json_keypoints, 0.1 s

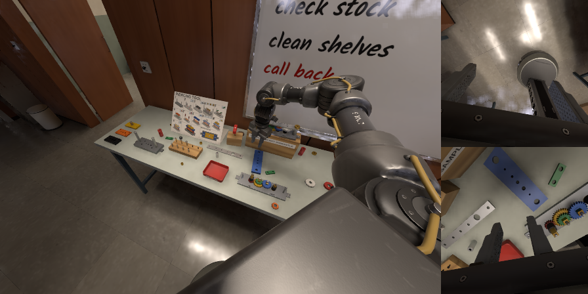R 537 -487 187, 1 0 -100, -98 -21 -1, 37. L 460 427 473, 1 0 -100, 0 -100 0, 110. Base. Head -28 46. Camera 114 -40 752, 62 -32 -72, -47 -88 0
{"right": {"points": [535.2, -487.7, 307.1, 564.8, -481.3, 187.5, 509.1, -493.6, 186.7]}, "left": {"points": [459.1, 426.5, 592.6, 459.7, 361.8, 472.5, 459.7, 491.8, 472.8]}, "base": [0.0, 0.0, 0.000], "head": [-0.488, 0.802]}

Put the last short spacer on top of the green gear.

{"right": {"points": [541.5, -484.5, 305.4, 570.3, -478.3, 185.6, 514.6, -490.7, 185.1]}, "left": {"points": [464.9, 429.6, 589.7, 465.0, 364.6, 469.7, 464.9, 494.6, 469.7]}, "base": [41.8, 1.2, 0.061], "head": [-0.487, 0.802]}
